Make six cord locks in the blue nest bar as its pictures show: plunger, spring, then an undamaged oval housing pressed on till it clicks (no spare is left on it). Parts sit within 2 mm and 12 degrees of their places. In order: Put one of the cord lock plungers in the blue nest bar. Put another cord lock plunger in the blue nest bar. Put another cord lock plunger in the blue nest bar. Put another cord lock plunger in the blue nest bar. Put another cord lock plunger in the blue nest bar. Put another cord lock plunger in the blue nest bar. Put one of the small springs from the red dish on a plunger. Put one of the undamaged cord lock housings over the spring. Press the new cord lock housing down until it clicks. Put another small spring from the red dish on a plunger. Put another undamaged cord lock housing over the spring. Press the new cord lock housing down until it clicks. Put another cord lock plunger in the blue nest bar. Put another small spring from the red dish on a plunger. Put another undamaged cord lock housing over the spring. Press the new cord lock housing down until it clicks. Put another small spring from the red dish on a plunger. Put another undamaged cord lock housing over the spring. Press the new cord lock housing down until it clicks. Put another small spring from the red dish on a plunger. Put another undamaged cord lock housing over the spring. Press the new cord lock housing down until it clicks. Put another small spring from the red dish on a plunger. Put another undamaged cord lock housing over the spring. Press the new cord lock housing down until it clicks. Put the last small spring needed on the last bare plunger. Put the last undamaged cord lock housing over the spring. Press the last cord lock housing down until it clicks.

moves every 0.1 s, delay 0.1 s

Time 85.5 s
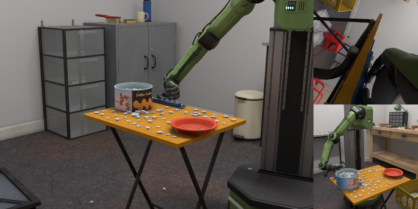C513 R507602700433511426574497433005t517532607i518560608m507544567r490542559e564538743

hold
R500499500
R501496501500498500500
R501493502500497500500
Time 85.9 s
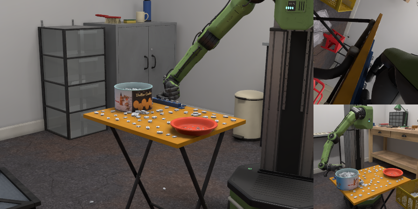C513 R507602700434511426574497433008t517530607i518562608m507544567r490542559e564538743

R501490502500496499500t500501500i499501500m500500503r500499502
R501491502500496499500m500500505r500499504
Rm499500505r500499505
Rm499500504
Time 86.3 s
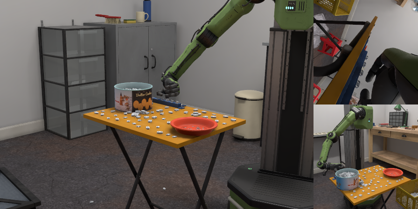C513 R508599701438512423578497437008t517530607i518563608m507543571r490541562e562536745

Rr500500503
hold
R500498500
R500491500m500500501e500493500
R500482500e500483500
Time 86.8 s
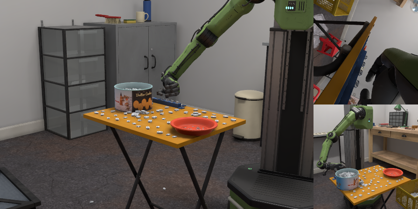C513 R508598701438512422578496437008t517530607i518563608m506543573r490540566e562535745

R501475499e500477500
R502472499e499476500
R501471500e498475501
R501473500e499476500
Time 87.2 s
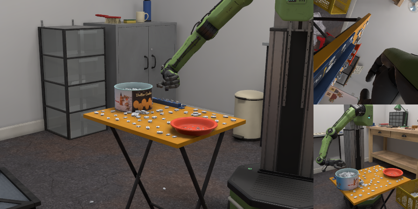C513 R508588701439512422578496438008t517530607i518563608m506543574r490540566e562527745

R501478500e501479500
R501485500e502483499
hold
hold
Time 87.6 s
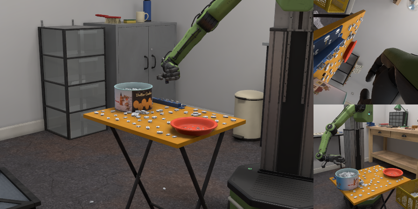C513 R508580701438512423578497437008t517530607i518563608m506543574r490540566e562517745

hold
hold
hold
B500500502
B500500510
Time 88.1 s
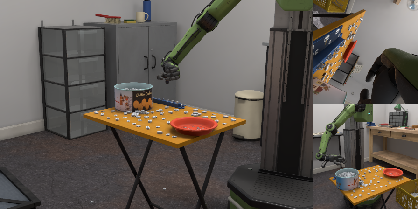C513 R508580701438512423578497437008t517530607i518563608m506543574r490540566e562517745

B500500524
R500499498 B500500540
B500500553
B500500564
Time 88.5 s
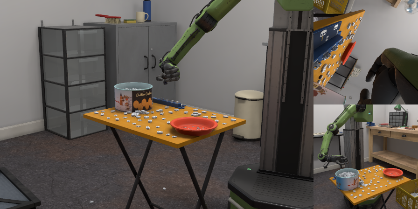C513 R508580692443512419582497442008t517530607i518563608m506543574r490540566e559517739

R501500499500500500500 B500500570
B500500574
B500500573
B500500570
